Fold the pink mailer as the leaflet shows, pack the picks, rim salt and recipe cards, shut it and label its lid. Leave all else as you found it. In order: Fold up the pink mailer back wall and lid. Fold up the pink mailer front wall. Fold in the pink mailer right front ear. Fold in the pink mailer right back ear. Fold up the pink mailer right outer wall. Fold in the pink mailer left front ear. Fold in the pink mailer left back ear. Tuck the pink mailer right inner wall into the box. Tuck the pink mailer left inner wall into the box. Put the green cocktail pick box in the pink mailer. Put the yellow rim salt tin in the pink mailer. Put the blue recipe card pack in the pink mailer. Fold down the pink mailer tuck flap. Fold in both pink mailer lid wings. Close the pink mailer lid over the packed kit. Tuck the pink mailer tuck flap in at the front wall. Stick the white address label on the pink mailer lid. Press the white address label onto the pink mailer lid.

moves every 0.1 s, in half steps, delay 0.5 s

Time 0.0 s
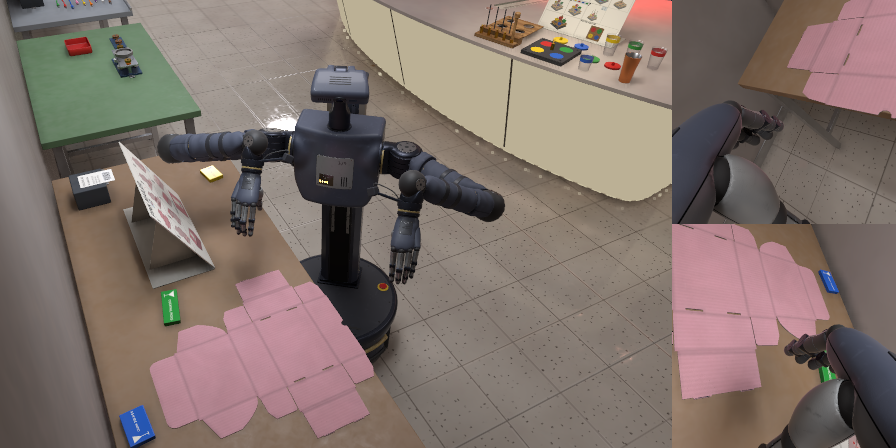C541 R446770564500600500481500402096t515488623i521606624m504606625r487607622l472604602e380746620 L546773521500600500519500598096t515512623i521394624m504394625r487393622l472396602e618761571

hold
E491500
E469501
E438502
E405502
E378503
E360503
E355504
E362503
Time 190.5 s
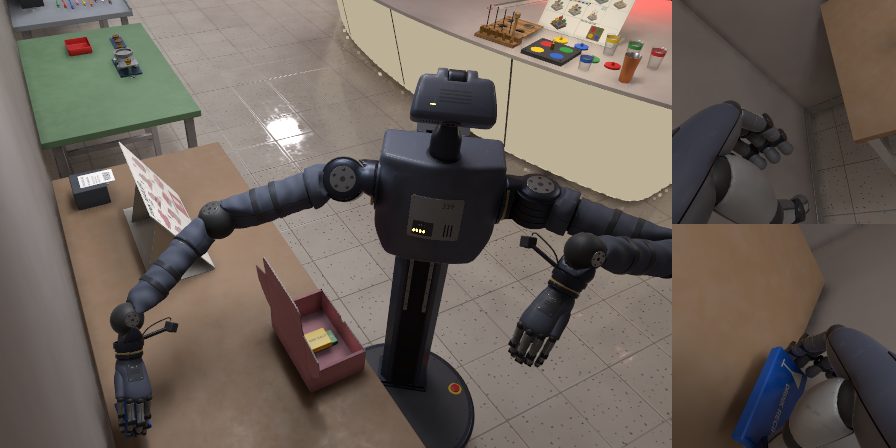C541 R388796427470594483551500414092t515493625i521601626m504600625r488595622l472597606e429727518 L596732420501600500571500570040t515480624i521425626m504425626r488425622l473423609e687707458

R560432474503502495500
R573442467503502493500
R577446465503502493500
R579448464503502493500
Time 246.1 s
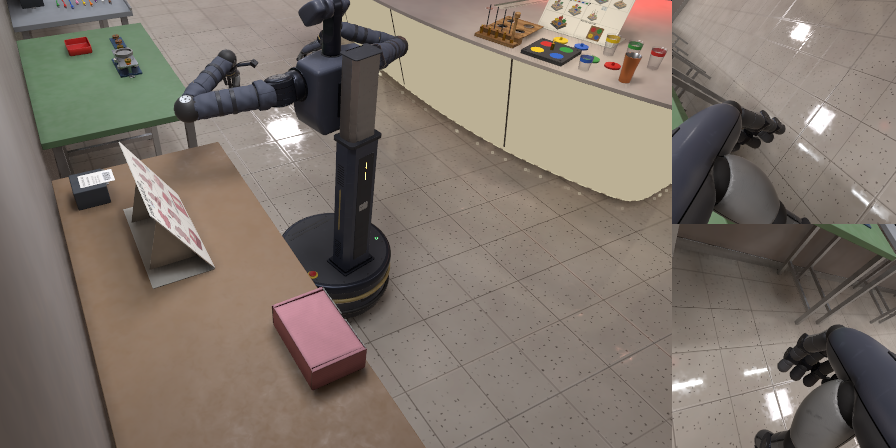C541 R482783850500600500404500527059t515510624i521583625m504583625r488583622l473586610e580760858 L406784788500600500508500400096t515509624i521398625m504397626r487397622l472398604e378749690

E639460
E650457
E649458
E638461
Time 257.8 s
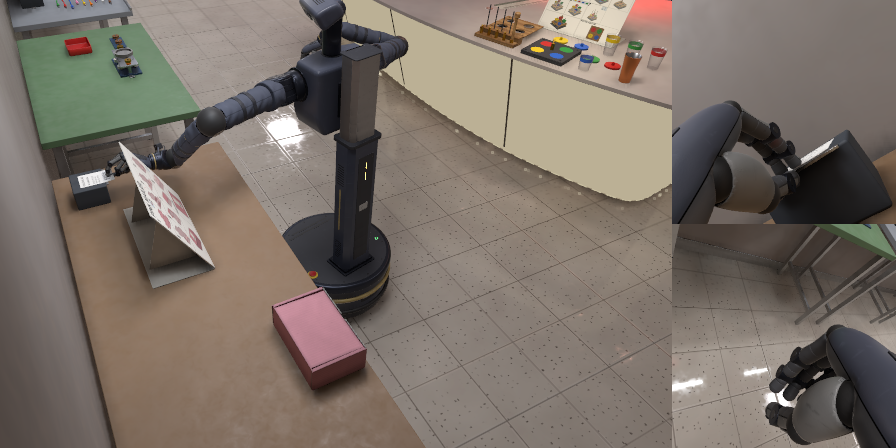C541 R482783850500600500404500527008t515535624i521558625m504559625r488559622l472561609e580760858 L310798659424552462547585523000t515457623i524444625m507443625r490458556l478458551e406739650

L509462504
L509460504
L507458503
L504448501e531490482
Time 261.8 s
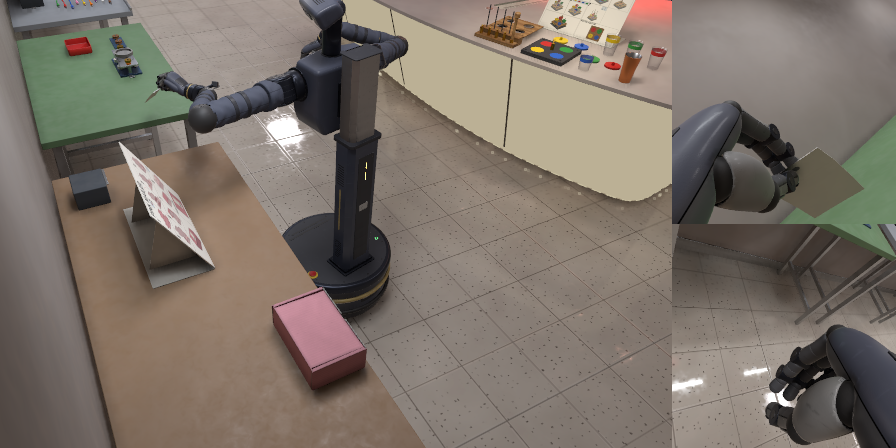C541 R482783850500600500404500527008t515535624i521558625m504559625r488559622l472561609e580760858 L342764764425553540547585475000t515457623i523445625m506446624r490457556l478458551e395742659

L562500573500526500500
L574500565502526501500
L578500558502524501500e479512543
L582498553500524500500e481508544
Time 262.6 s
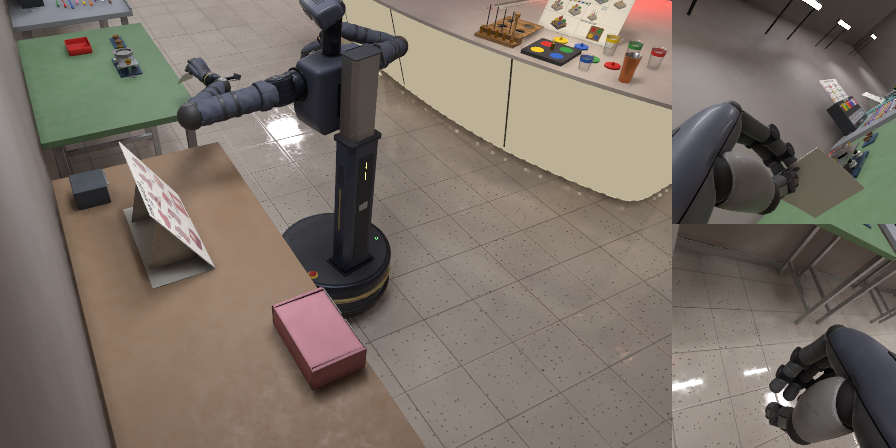C541 R482783850500600500404500527008t515535624i521558625m504559625r488559622l472561609e580760858 L367764798444553564535585460000t515457623i523446625m506446624r490457556l478458551e382750680

L577500549500522500500
L548500531500516500500
hold
hold
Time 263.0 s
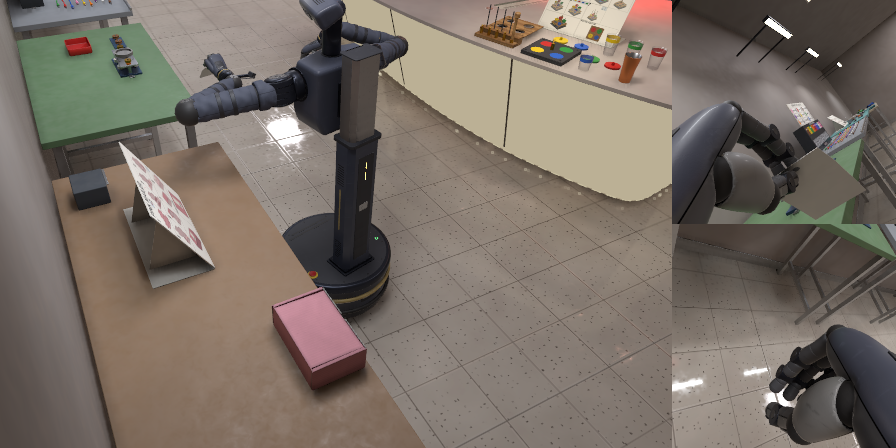C541 R482783850500600500404500527008t515535624i521558625m504559625r488559622l472561609e580760858 L385763810456553572528585455000t515457623i523446625m506446624r490457556l478458551e378753691

L499500497
hold
hold
B498500500
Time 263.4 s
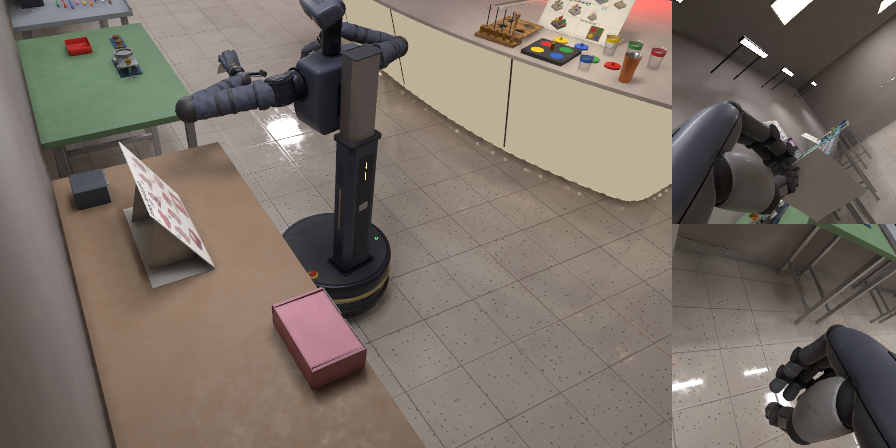C541 R482783850500600500404500527008t515535624i521558625m504559625r488559622l472561609e580760858 L396764818464553577522585452000t515457623i523446625m506446624r490457556l478458551e377756700

B493500500
L501498498 B486500499
B478500498
B471500497
B464500497
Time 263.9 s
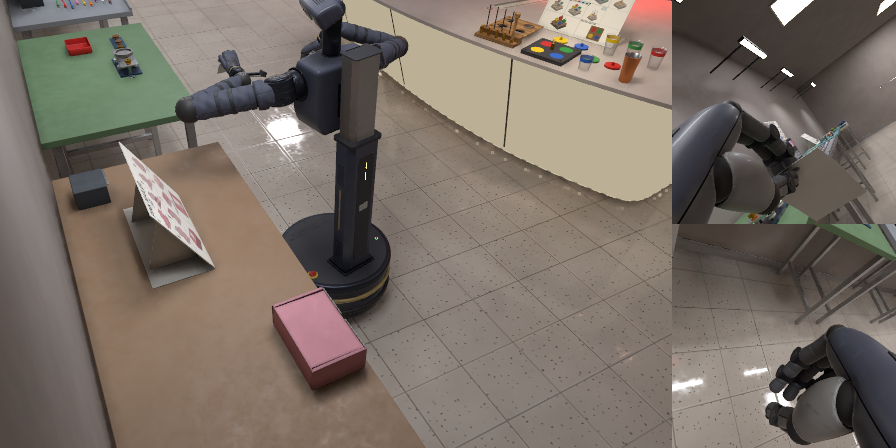C541 R482783850500600500404500527008t515535624i521558625m504559625r488559622l472561609e580760858 L396764818464553577522585452000t515457623i523446625m506446624r490457556l478458551e377756699

Lt500491497 B457500496
B451500495
B445500494
B441500494
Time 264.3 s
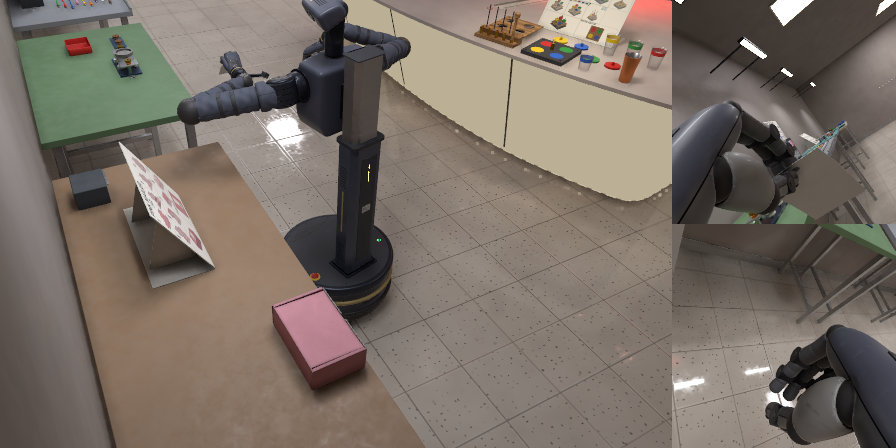C541 R486784844500600500404500527008t515535624i521558625m504559625r488559622l472561609e586760851 L401764813464553577522585452000t515457623i523446625m506446624r490457556l478458551e382756693

B437500494
B433501493
B430501493
B429500495
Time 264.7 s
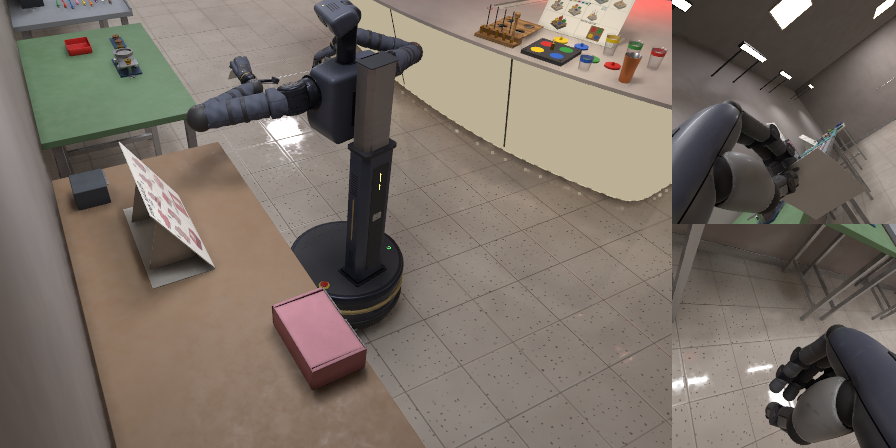C541 R500783830500600500404500528008t515535624i521558625m504559625r488559622l472561609e601760834 L414764799465553577522585452000t515457623i523446625m506446624r490457556l478458551e395756679

B428500495
B428501493
B429501493
B430500495
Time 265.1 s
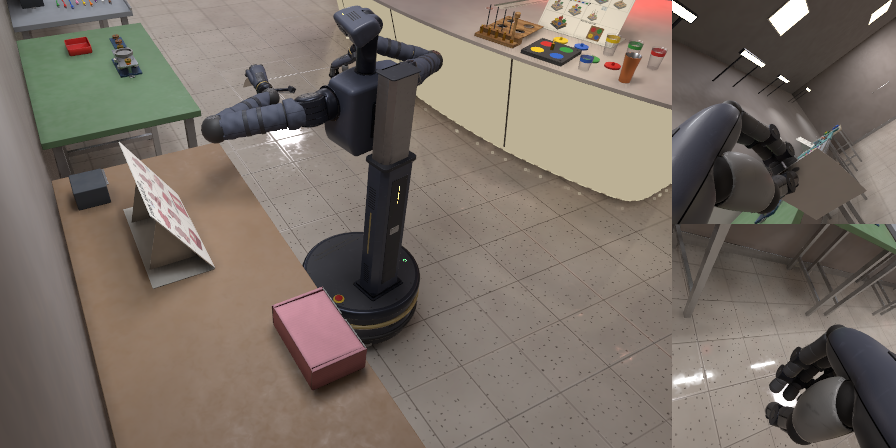C541 R520783808500600500405500530008t515535624i521558625m504559625r488559622l472561609e621760810 L433764779467553578521585451000t515457623i523446625m506446624r490457556l478458551e411756659

B432500495
B435500493
B440501493
B444500494
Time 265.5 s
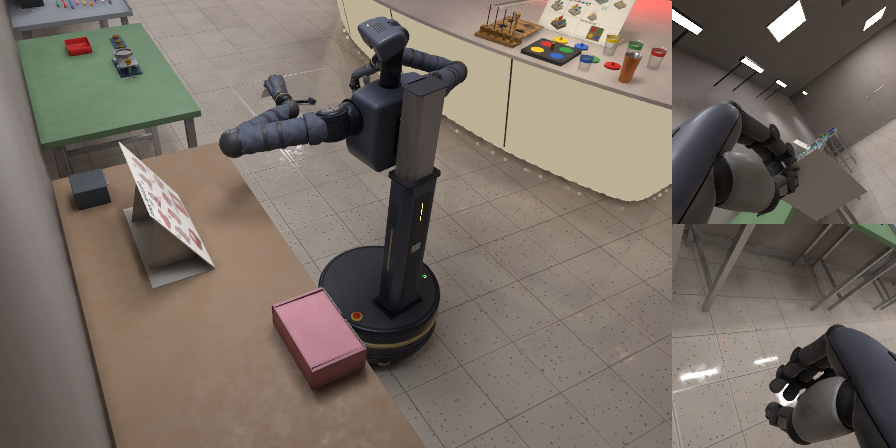C541 R541783784500600500405500532008t515535624i521558625m504559625r488559622l472561609e642760784 L453763756468553579520585451000t515457623i523446625m506446624r490457556l478458551e430756637

B449500497
B455500497
B462500496
B469500497
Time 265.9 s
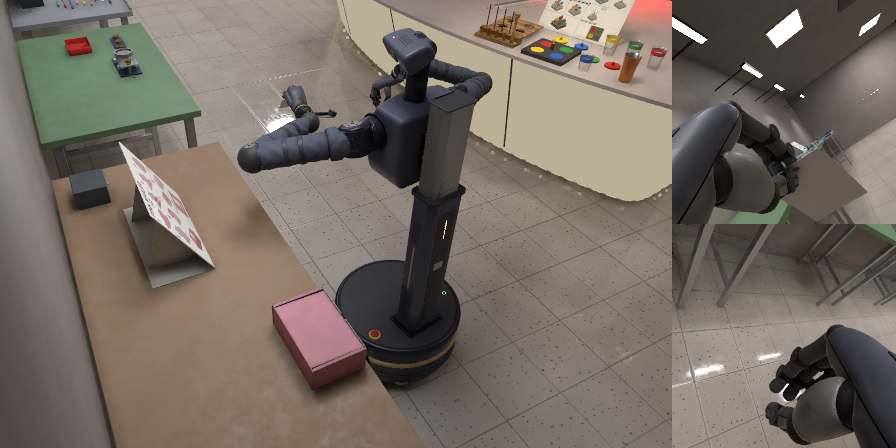C541 R559783760500600500406500534008t515535624i521558625m504559625r488559622l472561609e661760759 L472763734469553579519585451000t515457623i523446625m506446624r490457556l478458551e446756616

B476500498
B483500498
B490500499
B497500501
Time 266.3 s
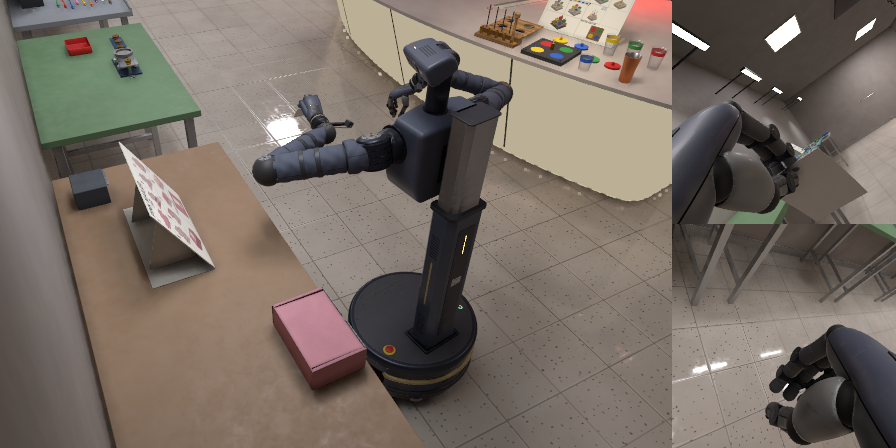C541 R573783743500600500406500535008t515535624i521558625m504559625r488559622l472561609e673760742 L485763718470553580518585451000t515457623i523446625m506446624r490457556l478458551e457756601

B500500505
B501500511
B500500518
B500500524
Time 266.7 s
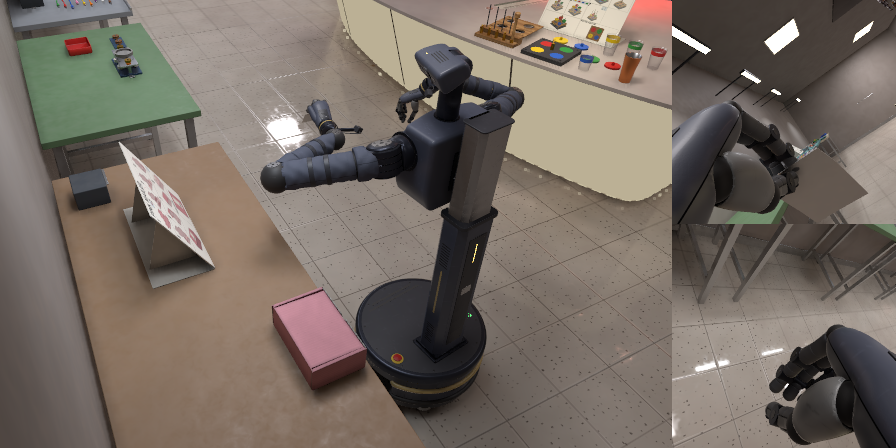C541 R579783736500600500407500536008t515535624i521558625m504559625r488559622l472561609e678760735 L491763711471553580518585450000t515457623i523446625m506446624r490457556l478458551e461756596

B500500530
L498500499 B500500536
R497500501 B500500541
L499500497 B500500546
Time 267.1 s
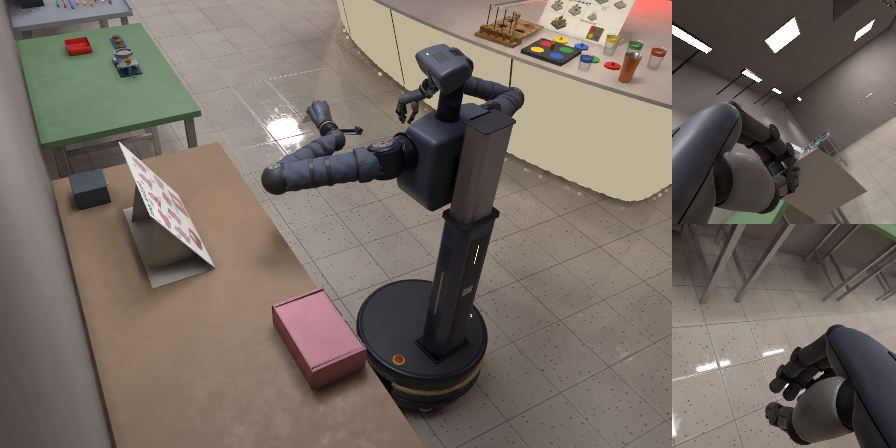C541 R577783735500600500406500534008t515535624i521558625m504559625r488559622l472561609e675760737 L489764709469553579519585451000t515457623i523446625m506446624r490457556l478458551e462756592

B500500551
B500500556
B500500561
B500500565
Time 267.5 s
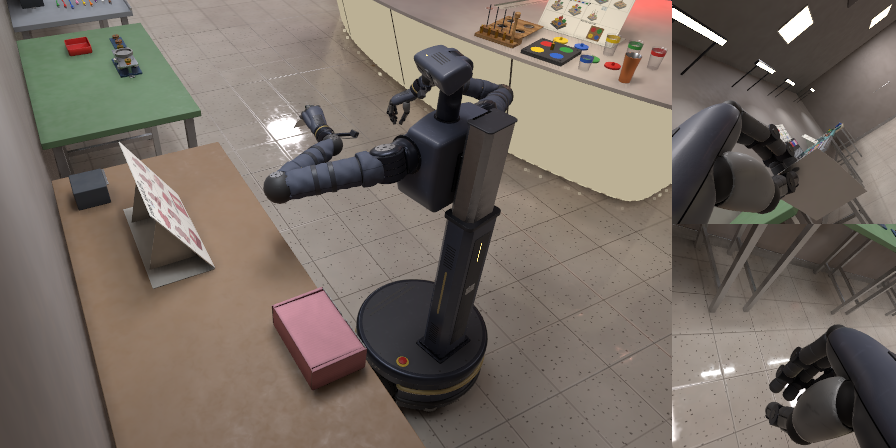C541 R566783733500600500403500524008t515535624i521558625m504559625r488559622l472561609e662760745 L481764698462553576524585453000t515457623i523446625m506446624r490457556l478458551e466756577

R499500497 L499500497500498500500 B500500569
B500500572
B500500576
B500500578
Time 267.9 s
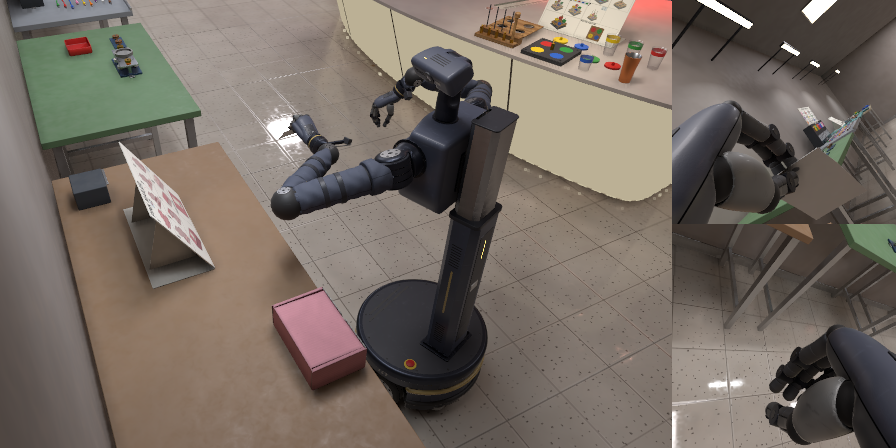C541 R549783726500600500400500509008t515535624i521558625m504559625r488559622l472561609e641760754 L470764679450553569531585457000t515457623i523446625m506446624r490457556l478458551e475756556

B500500581
B500500583
B500500584
B500500585
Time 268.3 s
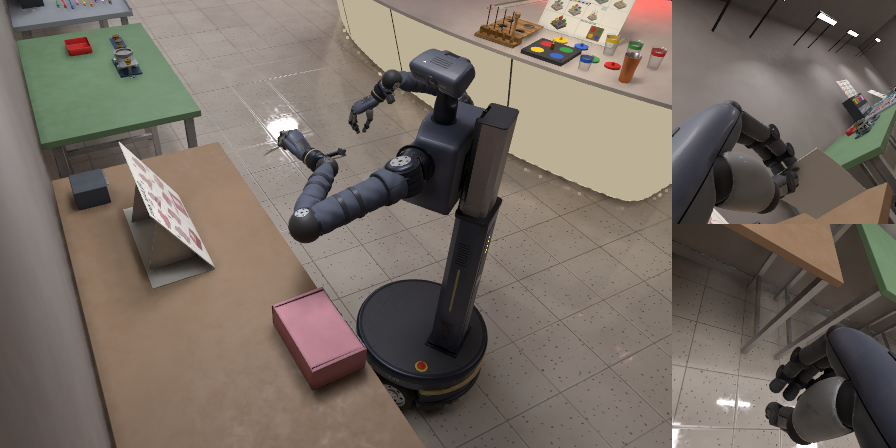C541 R527783713500600500401500488008t515535624i521558625m504559625r488559622l472561609e611760759 L461764650437553556539585465000t515457623i523446625m506446624r490457556l478458551e491756531

R500500500 B500500586
B500500587
B500500586
B500500586
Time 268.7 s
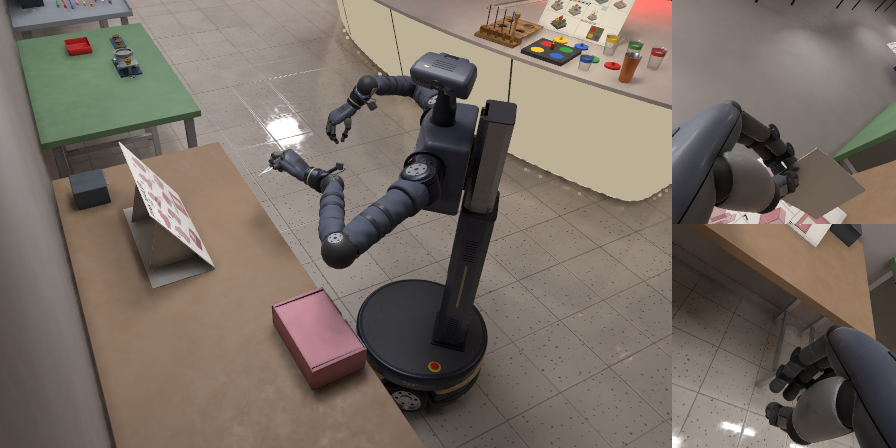C541 R507783693500600500407500464008t515535624i521558625m504559625r488559622l472561609e576760758 L458764616425553539547585475000t515457623i523446625m506446624r490457556l478458551e517756507

B500500584
B500500583
B500500580
B500500578
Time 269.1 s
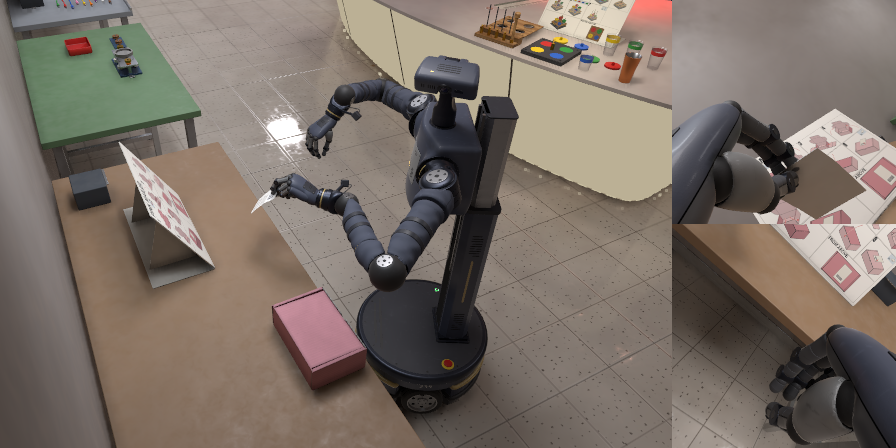C541 R491783667500600500419500441008t515535624i521558625m504559625r488559622l472561609e541760748 L464764580417553519552585488000t515457623i523446625m506446624r490457556l478458551e549756490

B500500575
B500500572
B500500568
B500500564
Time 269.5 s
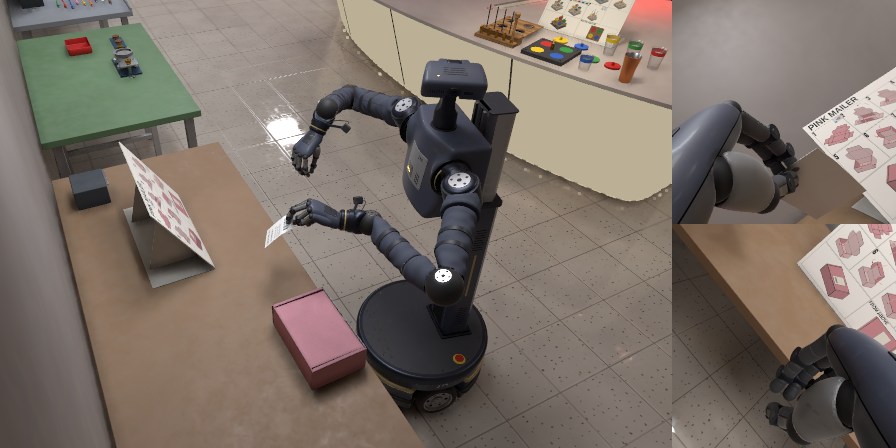C541 R483783638500600500436500423008t515535624i521558625m504559625r488559622l472561609e512760729 L478764547415553497553585501000t515457623i523446625m506446624r490457556l478458551e583756481

B500500560
B500500555
R499500502 B500500550
L499500502 B500500545
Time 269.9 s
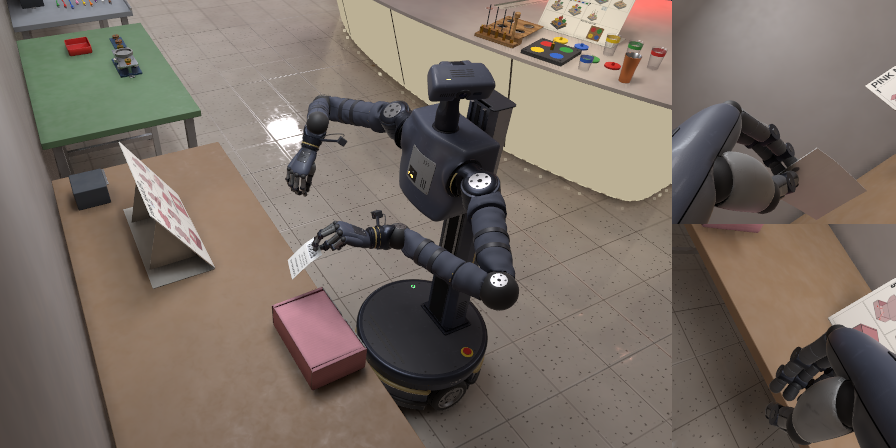C541 R482783612500600500455500411008t515535624i521558625m504559625r488559622l472561609e490760708 L498764522418553479551585513000t515457623i523446625m506446624r490457556l478458551e613756481

B500500540
B500500534
B500500528
L497498501 B500500522
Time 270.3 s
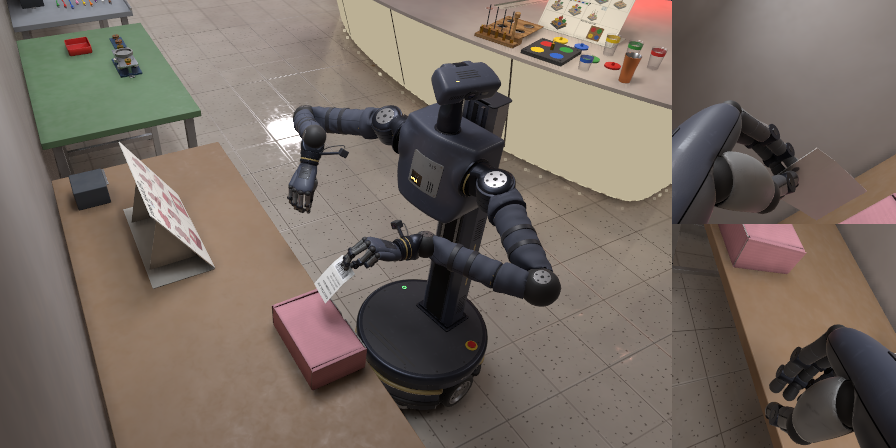C541 R485783592500600500471500404008t515535624i521558625m504559625r488559622l472561609e477760689 L516764506423553464548585522000t515457623i523446625m506446624r490457556l478458551e636756486

R499498502 B500500516
B500500510
R499500502 L499500502500502500500
hold
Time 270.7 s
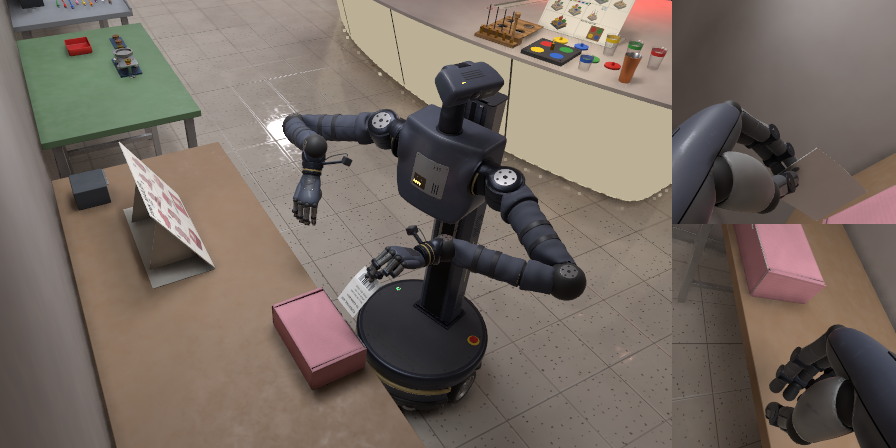C541 R489783579500600500483500402008t515535624i521558625m504559625r488559622l472561609e470760675 L530764497427553456545585527000t515457623i523446625m506446624r490457556l478458551e650756490

hold
hold
E493501
E473504
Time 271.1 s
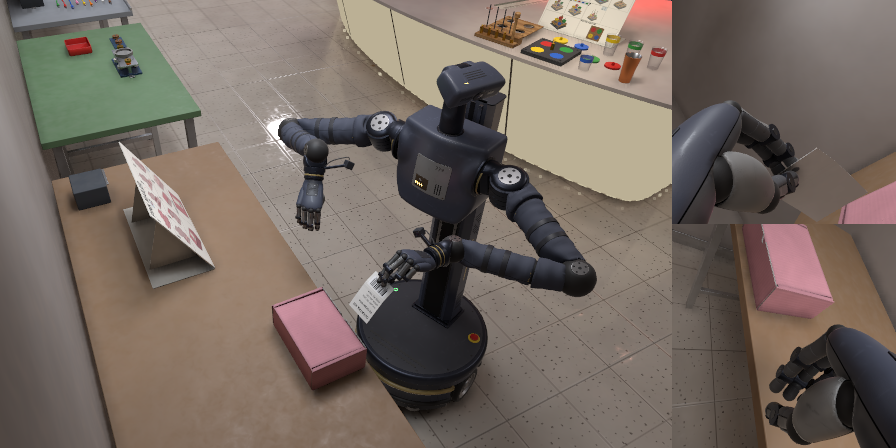C541 R491783575500600500487500401008t515535624i521558625m504559625r488559622l472561609e469760671 L535763495429553453544585529000t515457623i523446625m506446624r490457556l478458551e655756492

E442508
E408513
E379516
E360519
